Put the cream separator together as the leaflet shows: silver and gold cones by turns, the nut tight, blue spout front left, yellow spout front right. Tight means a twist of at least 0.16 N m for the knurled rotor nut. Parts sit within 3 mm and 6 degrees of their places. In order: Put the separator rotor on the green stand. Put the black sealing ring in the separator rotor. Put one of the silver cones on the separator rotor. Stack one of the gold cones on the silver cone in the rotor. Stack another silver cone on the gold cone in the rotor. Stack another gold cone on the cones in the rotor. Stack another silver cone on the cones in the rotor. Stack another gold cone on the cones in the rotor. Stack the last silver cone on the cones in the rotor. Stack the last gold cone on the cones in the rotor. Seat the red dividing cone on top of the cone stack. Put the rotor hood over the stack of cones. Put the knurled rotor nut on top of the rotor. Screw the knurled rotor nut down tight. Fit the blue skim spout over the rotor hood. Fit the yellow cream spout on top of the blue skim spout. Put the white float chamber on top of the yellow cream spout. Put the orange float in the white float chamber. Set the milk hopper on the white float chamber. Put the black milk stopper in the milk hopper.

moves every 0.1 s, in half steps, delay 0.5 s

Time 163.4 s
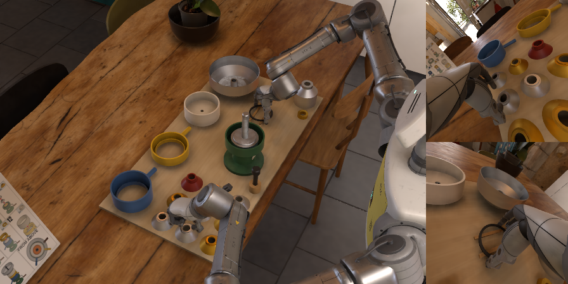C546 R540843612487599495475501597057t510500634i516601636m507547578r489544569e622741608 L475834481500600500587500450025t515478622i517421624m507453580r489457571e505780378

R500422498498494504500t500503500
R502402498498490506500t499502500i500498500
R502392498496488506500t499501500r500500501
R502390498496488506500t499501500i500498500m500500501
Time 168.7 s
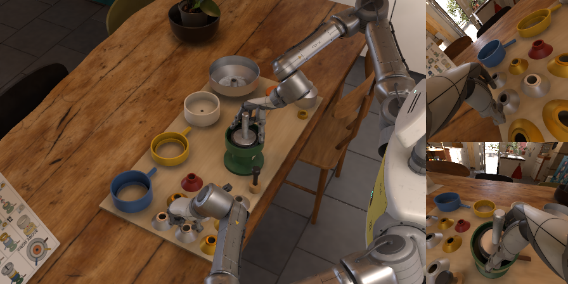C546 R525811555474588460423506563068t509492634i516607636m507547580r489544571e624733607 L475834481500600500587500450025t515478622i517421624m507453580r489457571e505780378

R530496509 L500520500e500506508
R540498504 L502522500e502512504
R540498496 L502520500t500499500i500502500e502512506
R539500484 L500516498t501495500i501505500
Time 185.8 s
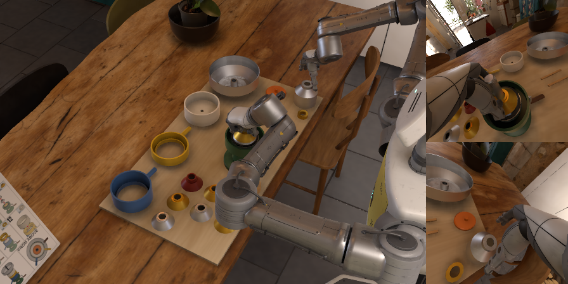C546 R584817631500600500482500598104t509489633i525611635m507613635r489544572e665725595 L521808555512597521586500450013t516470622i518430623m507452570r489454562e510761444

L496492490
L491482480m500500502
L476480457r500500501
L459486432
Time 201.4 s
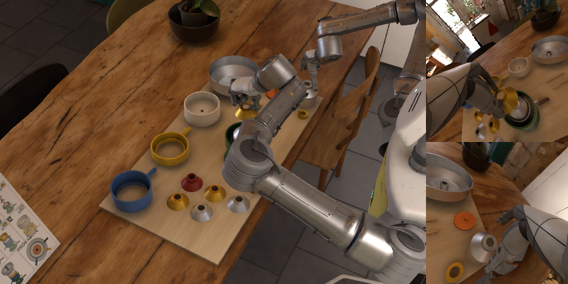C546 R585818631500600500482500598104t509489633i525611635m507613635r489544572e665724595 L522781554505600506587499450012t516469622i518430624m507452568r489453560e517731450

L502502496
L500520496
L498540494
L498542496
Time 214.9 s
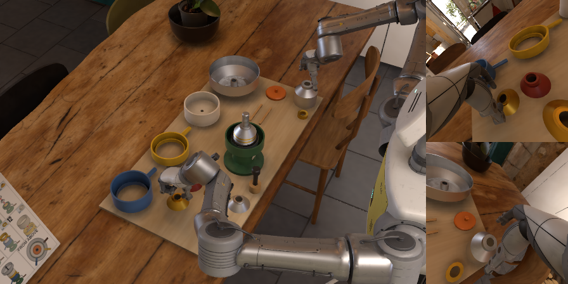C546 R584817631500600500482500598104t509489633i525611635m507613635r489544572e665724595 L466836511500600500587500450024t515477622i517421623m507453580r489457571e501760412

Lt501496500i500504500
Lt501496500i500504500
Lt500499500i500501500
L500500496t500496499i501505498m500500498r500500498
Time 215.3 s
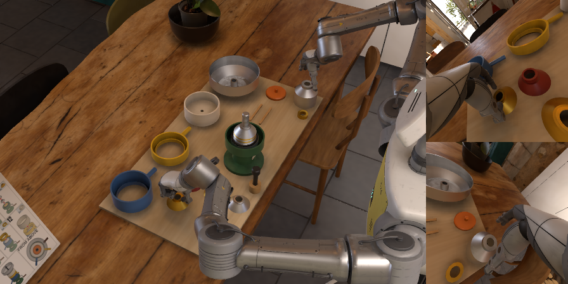C546 R584817631500600500482500598104t509489633i525611635m507613635r489544572e665724595 L466840512500600500587500450019t516474622i517424623m507453580r489457571e501763413

Lt500496499m500500497r500500497
Lt500495499m500500496r500500497
Lm500500496r500500497
L502498498r500499498
L502484500t500496499i500503500m500500498r500499498e500486508
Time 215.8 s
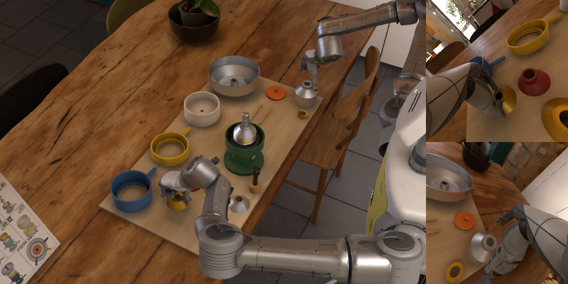C546 R584817631500600500482500598104t509489633i525611635m507613635r489544572e665724595 L466840512500600500587500450015t516471622i518427624m507453580r489457571e501764413

L504464500t500496499e498472508
L508434502t500495499i500505499m500500499e500452502
L514410505t500494499i501506498m500500498r500500499
L514394507t500493499i501507498m500499498r500499498
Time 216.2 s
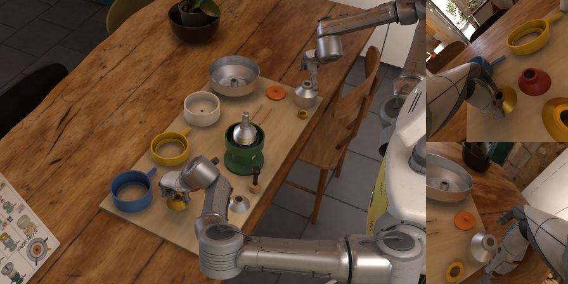C546 R584817631500600500482500598104t509489633i525611635m507613635r489544572e665724595 L466840512500600500587500450012t516470622i518429622m507453575r489456567e501764413

L514392509t500492498i501508497m500499497r500499498
L516390511t501491498i502509497r500499498e509428512
L520392511t501490497i502511496m500500498r500499498
L529396519t501490497m500500498r500499498
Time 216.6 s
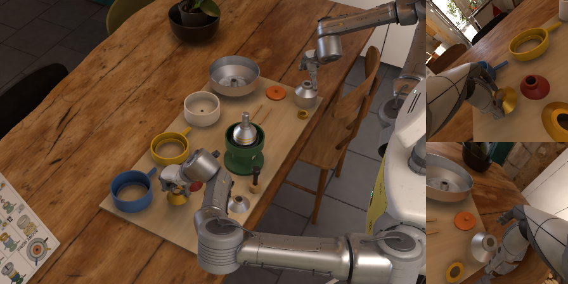C546 R584817631500600500482500598104t509489633i525611635m507613635r489544572e665725595 L467830512500600500587500450011t517469622i518429623m507453574r489456566e501758413

L541404528t501489497r500499498
L554416538t501489497m500499498e520446541
L566428547502500498500t501489497e522454549
L576444553t501489497r500500499e524466555
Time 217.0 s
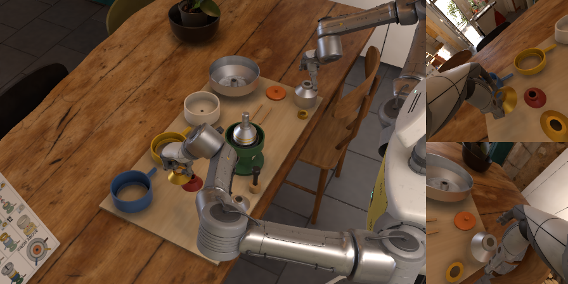C546 R584818631500600500482500598104t509489633i525611635m507613635r489544572e665725595 L470808515500600500587500450012t517468623i518429624m507452571r489454563e502743413

L581460558504500498500t501490496e523478559
L583474560504500496500t501490496e525484563
L585484562504500496500t501490496e527490567
L587492564504500498500t501490497e531494571
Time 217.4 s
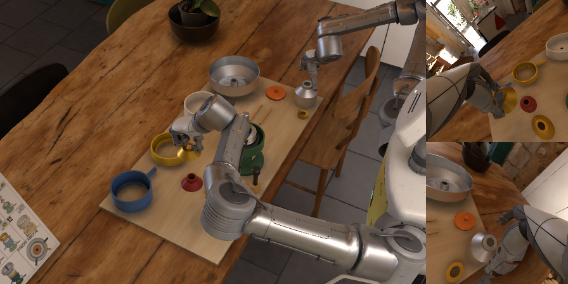C546 R584817631500600500482500598104t509489633i525611635m507613635r489544572e665725595 L479789522500600501587500450012t517468623i518430624m507451568r489453561e505731417

L587496562504500498500t501490497
L587496562504500498500t501490497
L580498556504500498500t501490497
L562498543504500498500t501490497
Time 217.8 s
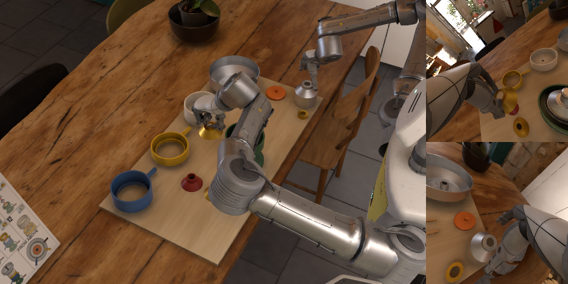C546 R584818631500600500482500598104t509489633i525611635m507613635r489544572e665725595 L496781536502600503587500450012t517468622i518430624m507451568r489453560e510725429

L541498526t501490497
L522498511t501490497
L508498502502502500500t501490497
Lt501490497
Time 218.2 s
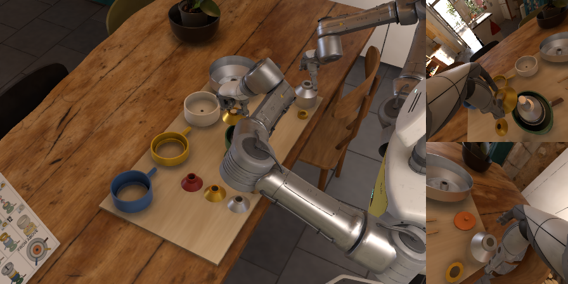C546 R584818631500600500482500598104t509489633i525611635m507613635r489544572e665725595 L514781550504600506587500451012t517468623i518430624m507451568r489453560e516724444

Lt501490497
L502498496t500490497
Lt500490497
Lt500490497
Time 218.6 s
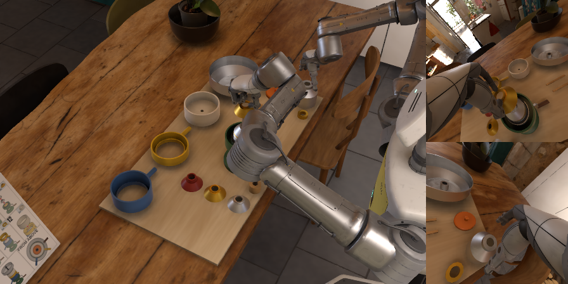C546 R584817631500600500482500598104t509489633i525611635m507613635r489544572e665725595 L522781556504600507587500451012t517468623i518430624m507451568r489453560e520724451

Lt500489497
L500510494t500489497
L500530492t500489497
L500540492t500490496e496520506
L502536494t500490496e498514504
L502528494502500500500t500490496e496518504
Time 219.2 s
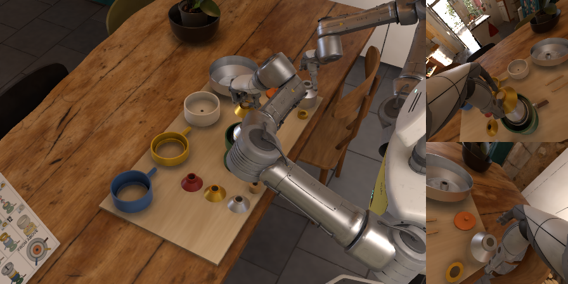C546 R584817631500600500482500598104t509489633i525611635m507613635r489544572e665725595 L522781556504600507587500450012t517468623i518430624m507451568r489453560e520724451

L502526494504498498500t500490497e492522500
L500532494510498494500t500489497
L496546494521500487500t500489497
L498548494521500487500t500489497
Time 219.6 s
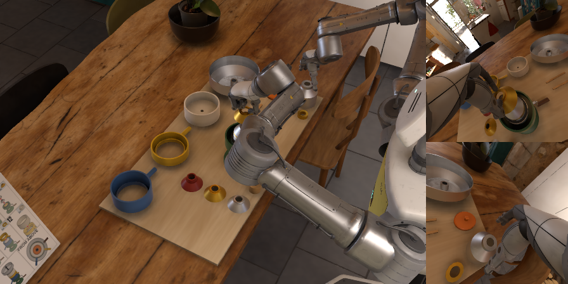C546 R584817631500600500482500598104t509489633i525611635m507613635r489544572e665725595 L521787555504600507587500450012t517468623i518430624m507451568r489453560e519727451

L498540494514500493500t500489497
L502526496t500495498i501505498
L502512498t500500499i500499500
L502502498t500501500
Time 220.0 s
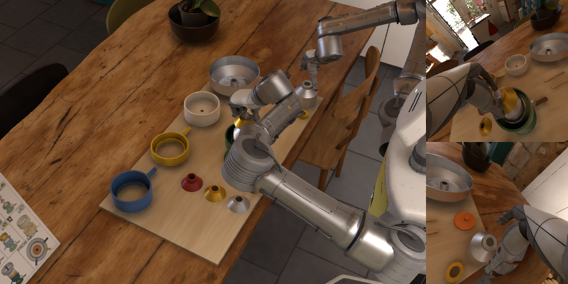C546 R585818631500600500482500598104t509489633i525611635m507613635r489544572e665724595 L522794555507599513587500451012t516469623i518430624m507451568r489453560e517731450

Lt500501500i500498500
Lt500502500i500498500
Lt500502500i500498500
Lt499506500i499495500m500500501r500500501
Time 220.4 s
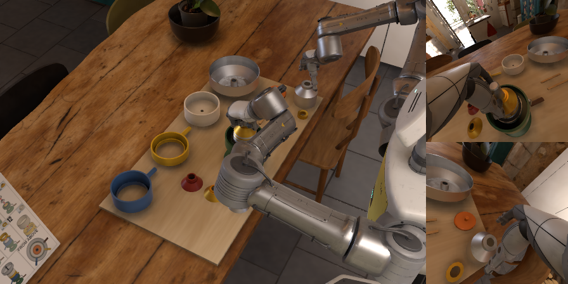C546 R584817631500600500482500598104t509489633i525611635m507613635r489544572e665724595 L521802555512597521587500451012t517468623i518431624m507451568r489453560e512741445

Lt499507500i499493500m500501505r500502505
Li499495500m500501506r500501505
Lm500500506r500501506
L500496496m500500506r500501506
L495488486m500501505
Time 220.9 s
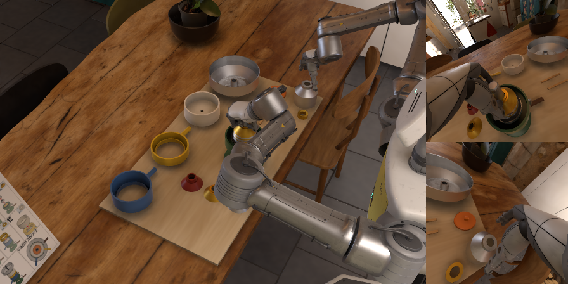C546 R584818631500600500482500598104t509489633i525611635m507613635r489544572e665724595 L521803555512597521587500451015t516470622i518428624m507451568r489453560e512741445

L485480469m500501504r500501503
L473484441e478484449
L464496418498500500500r500501501e471488429
L470514407492500504500e473494429
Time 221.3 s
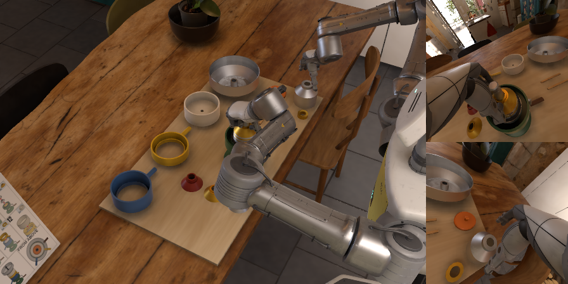C546 R584817631500600500482500598104t509489633i525611635m507613635r489544572e665724595 L521803555512597521587500451024t515477622i517422624m507452574r489455566e512741445

L484532405486500507500e481496443
L500546410484500509500e488502461
L508556416482500509500e489508469
L508568422482500509500e491518480
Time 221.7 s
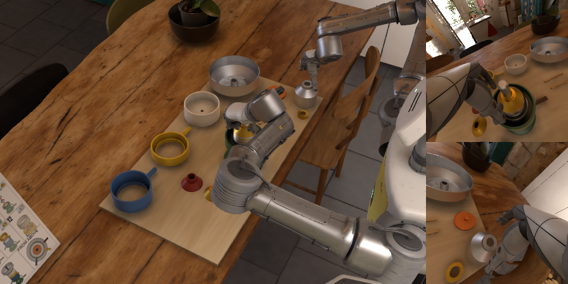C546 R584818631500600500482500598104t509489633i525611635m507613635r489544572e665724595 L518800548511597521587501451024t515477622i517422624m507453579r489456571e509739439

L505576428482500509500e491528486
L505584438486500507500e490542490
L506584450e492550492
L506572464496500502500
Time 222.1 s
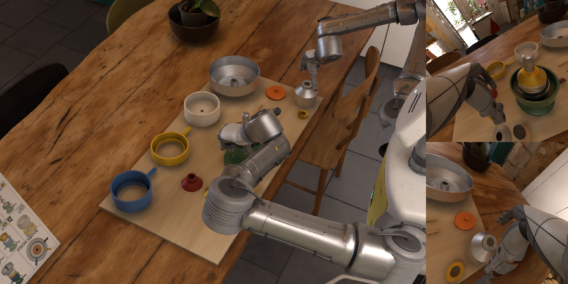C546 R584817631500600500482500598104t509489633i525611635m507613635r489544572e665725595 L514806529507599514587501451024t515477622i517422624m507453580r489457571e505738425

L503550478496500502500
L503528488
hold
hold
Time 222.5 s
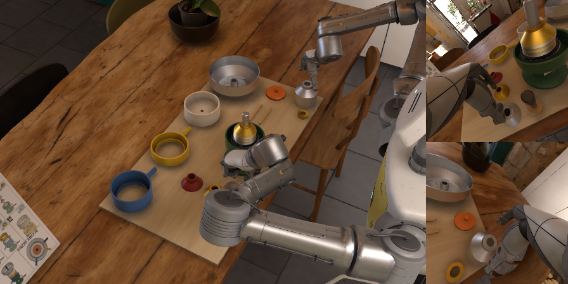C546 R584817631500600500482500598104t509489633i525611635m507613635r489544572e665725595 L515822514501600503587500451024t515477622i517422624m507453580r489457571e503744421

L500500496
L502512496
L502524496500502500500
L502526498
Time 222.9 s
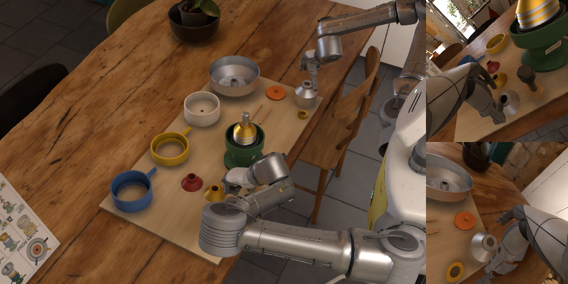C546 R584818631500600500482500598104t509489633i525611635m507613635r489544572e665724595 L516834509500600500587500451024t515477622i517422624m507453580r489457571e502752420

L502522498t500498500i500502500
L502516498t501495500i501505500
L502508498t501495500
Lt501495500i501505500
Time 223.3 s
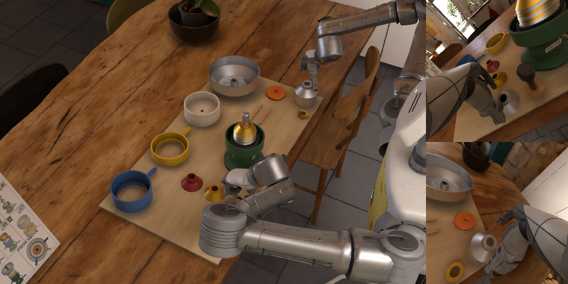C546 R584817631500600500482500598104t509489633i525611635m507613635r489544572e665724595 L516835508500600500587500451024t515477622i517422624m507453580r489457571e502753420

Lt500499500i500501500
Lt500496499i500504499r500500499
Lt500495499i500506498m500500497r500499497
Li501506498r500500497
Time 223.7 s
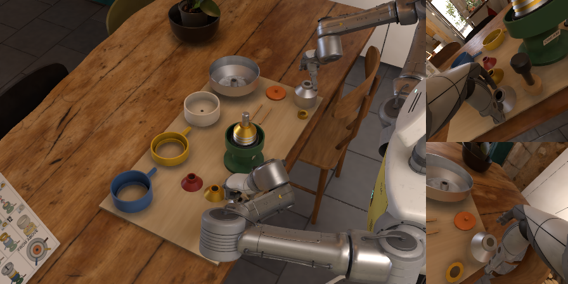C546 R584818631500600500482500598104t509489633i525611635m507613635r489544572e665724595 L516840508500600500587500450021t515475622i517424624m507453580r489457571e502758420

Lt500494499m500500496r500500497
Lm500500497r500499497
Lt500495499
L500498498
L500484498e500484502
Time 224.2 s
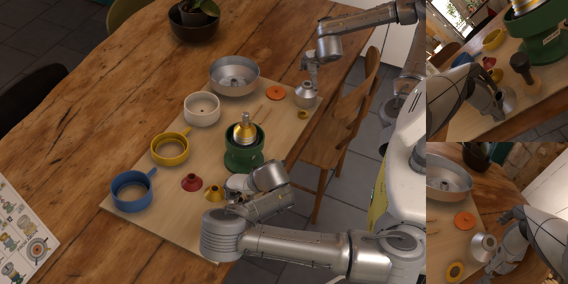C546 R584818631500600500482500598104t509489633i525611635m507613635r489544572e665724595 L516840508500600500587500450018t516473622i517426624m507453578r489456569e502758420

L502464500e500468502
L502434504t500495499i500504499m500500499e500450498
L502410506t500495499m500500498r500500499e504432498
L504394508t500494499i501506499m500500497r500499497e506424496
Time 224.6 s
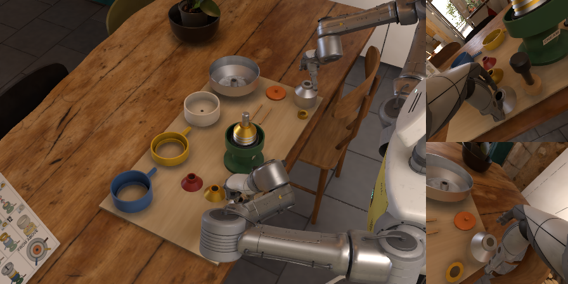C546 R584817631500600500482500598104t509489633i525611635m507613635r489544572e665724595 L516840508500600500587500450017t516473622i517426624m507453575r489455566e502758420

L504388510t500494499m500500497e510420496
L502388510t500493498i501507498m500500497r500499497e516416499
L503392516t500494498i501506497m500499497r500499498e520418503
L507396530t500496499i501505498r500499498
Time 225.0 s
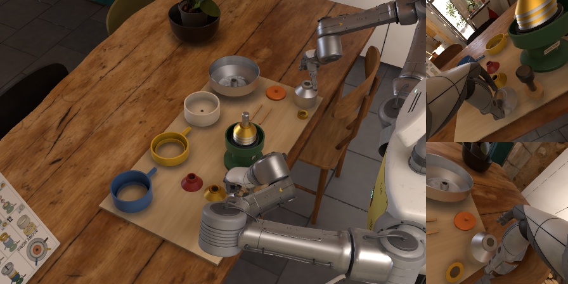C546 R584818631500600500482500598104t509489633i525611635m507613635r489544572e665724595 L516831509500600500587500450012t516469622i518430623m507453574r489455566e502752420

L508402546t500497499i501504498
L511416565502500498500m500500501r500501501
L512430579504500498500t500496499
L514448589506500498500e531482569
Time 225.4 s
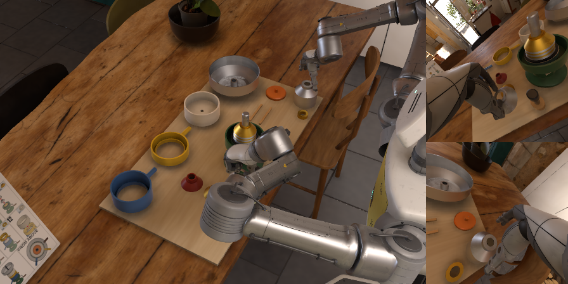C546 R584818631500600500482500598104t509489633i525611635m507613635r489544572e665725595 L517808512500600500587500450012t516469622i518430624m507453570r489454562e504735419

L516460597508500496500e533492576
L515474601508500496500t500494498i500505498e534506580
L514486597508500496500i501506498m500500499r500499499e534516580
L513494577t500492498i501507498
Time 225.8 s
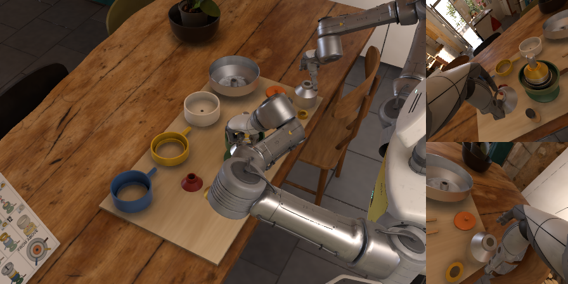C546 R584817631500600500482500598104t509489633i525611635m507613635r489544572e665725595 L518789523501600501587499450012t516470622i518430623m507452569r489454561e509722424

L510498552506500500500t500491498i501508497
L505500526t501491497i502509496m500499499r500500499
L502500508t501491497
L500498498t501491498i502509497
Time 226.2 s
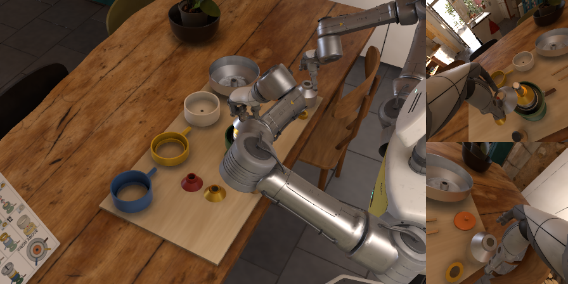C546 R584818631500600500482500598104t509489633i525611635m507613635r489544572e665725595 L521781545504600505587499450012t516470622i518430623m507452570r489454562e516719440

Lt500494499i500506498
Lt500495499i500505498m500501501r500500501
Lt500495498
L500502496t500495498m500501502
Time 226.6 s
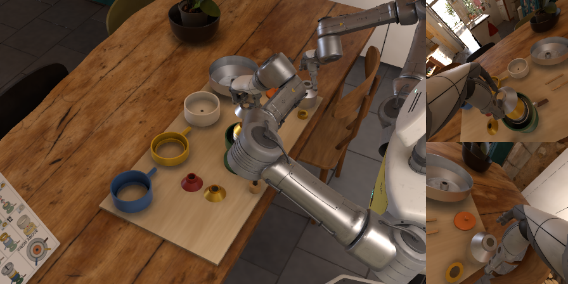C546 R584818631500600500482500598104t509489633i525611635m507613635r489544572e665725595 L522781555505600507587499450012t516469622i518430623m507451568r489454561e521722450

L498520496t500495498r500501501
L498538496
L500540496
L500530496502500500500
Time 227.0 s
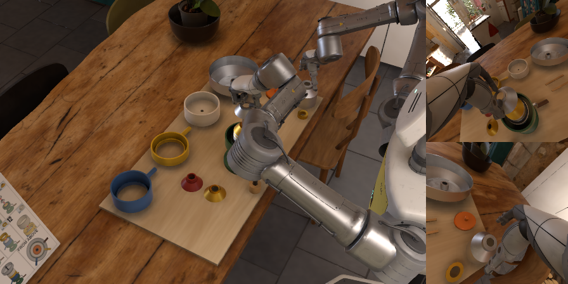C546 R584817631500600500482500598104t509489633i525611635m507613635r489544572e665725595 L522781555504600507587500450012t516469623i518430624m507452568r489454561e521722450

L502526496
L502526496506500496500e492518498
L500536496516500491500t500494499i501506498
L496542494523500487500t500495499i501505498
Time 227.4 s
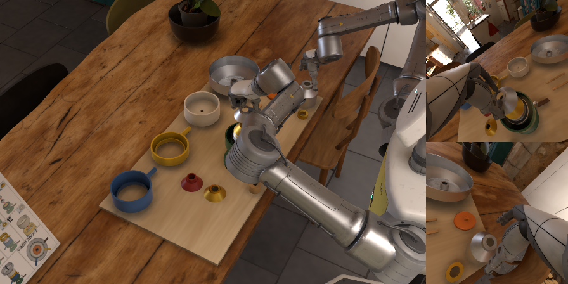C546 R584817631500600500482500598104t509489633i525611635m507613635r489544572e665725595 L521787555504600507587500450012t516469622i518430624m507452570r489455562e520725451

L498540492517500489500t500495499
L502530496508500494500t500496499i501503499
L502516498t500499500i500501500
L502506498t500501500i500499500
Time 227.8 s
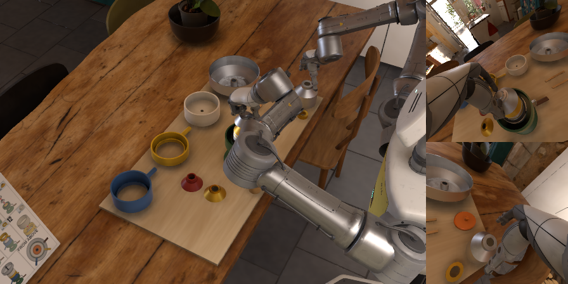C546 R585817631500600500482500598104t509489633i525611635m507613635r489544572e665725595 L521793555506599511587500450011t516469622i518431623m507452570r489455562e518729450

hold
Lt500501500i500498500
Lt500502500
Lt499504500i499496500
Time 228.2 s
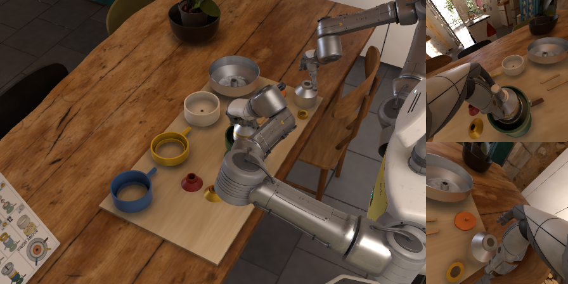C546 R584817631500600500482500598104t509489633i525611635m507613635r489544572e665725595 L521801555512597521587500450011t516469622i518431623m507452570r489455562e513738445

L502498498t499508500i499493500m500501503r500501503
Lm500501506r500501505
Lt499503500i499496500m500500507r500501506
Lm500500506r500501505
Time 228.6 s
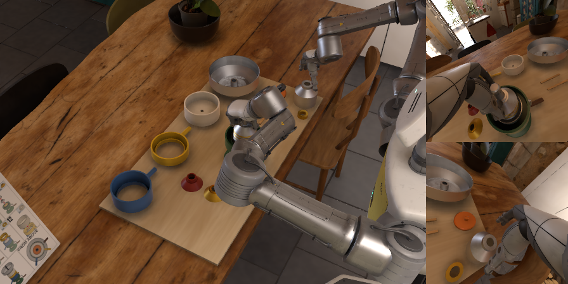C546 R584818631500600500482500598104t509489633i525611635m507613635r489544572e665725595 L521801555512597521587500450013t516470622i518430623m507452570r489455562e512739445

L496490490t500499500r500501504
L491482480m500500502
L476482457
L463490432i500499500e473490437
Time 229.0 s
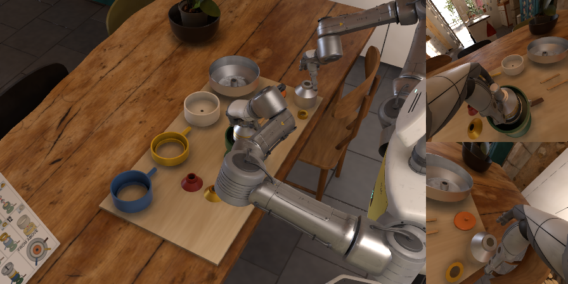C546 R584818631500600500482500598104t509489633i525611635m507613635r489544572e665725595 L521801555512597521587500450023t515478622i517423623m507453575r489456566e512739445

L451508422496500502500e473496435
L449528424490500506500e480498447
L453548432484500509500
L457560440481500511500
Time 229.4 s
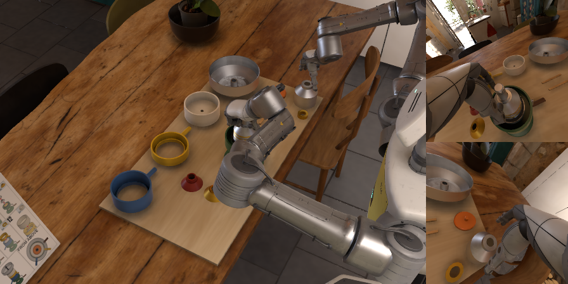C546 R584818631500600500482500598104t509489633i525611635m507613635r489544572e665725595 L520799552512597521587500450023t515477622i517422623m507453579r489457571e512738443

L460570448481500511500
L464576450484500509500
L468580457488500507500e492538494
L474586463492500506500e492544494
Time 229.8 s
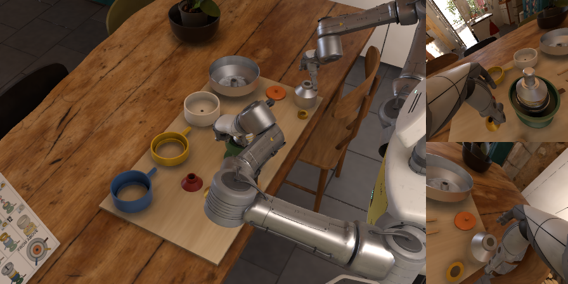C546 R584817631500600500482500598104t509489633i525611635m507613635r489544572e665725595 L509803536509598517587501450024t515477622i517421623m507453580r489457571e506736430

L481576473494500504500
L489558481
L495532488
L498512494
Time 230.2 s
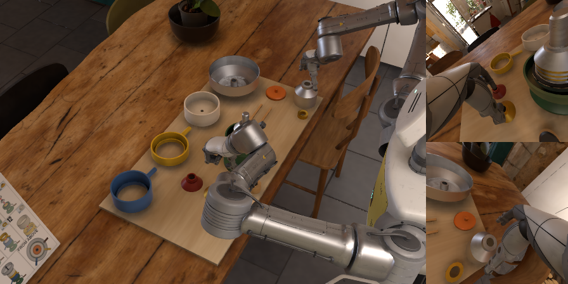C546 R584818631500600500482500598104t509489633i525611635m507613635r489544572e665725595 L501819525502600504587500450024t515477622i517421623m507453580r489457571e504742425

hold
L502498498
hold
hold
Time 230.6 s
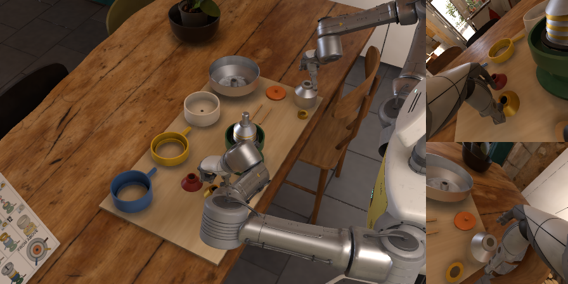C546 R584818631500600500482500598104t509489633i525611635m507613635r489544572e665725595 L497833520500600500587500450024t515477622i517421623m507453580r489457571e503750424

L500510498
L500522498498500502500
L500526498
L502522498500500500500t500498500i500501500
L502514496t501495500i501504500
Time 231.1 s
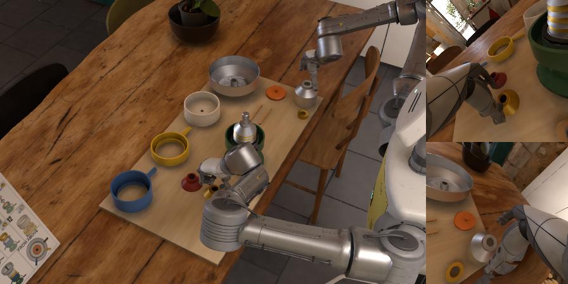C546 R584818631500600500482500598104t509489633i525611635m507613635r489544572e665725595 L497834520500600500587500450024t515477622i517421623m507453580r489457571e503752423

L502506496t501495500
L500502498t501495500i500504500
L500500498t501495500i500504501
Lt501495500i500504500
